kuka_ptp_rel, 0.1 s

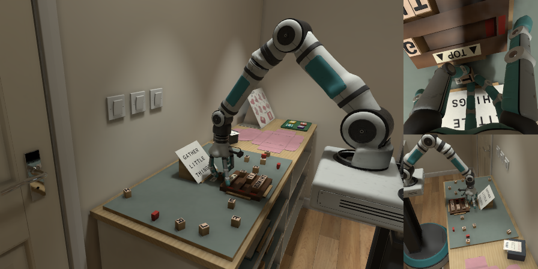R joints 12 39 107 0 34 -36, 561 -109 51, -1 0 -100, 92 40 -1, 19, tips 0 -18 147, 105 -35 136, 9 13 146, -11 16 147, -107 -35 134. Torso joints 702. Base. Camera 122 889 566, 45 -84 -30, -88 -48 3

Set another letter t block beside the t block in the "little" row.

PTP_REL {A1 -0.95, A2 -1.76, A3 1.51, A4 0.02, A5 0.26, A6 3.94}
GRIP(16.1)
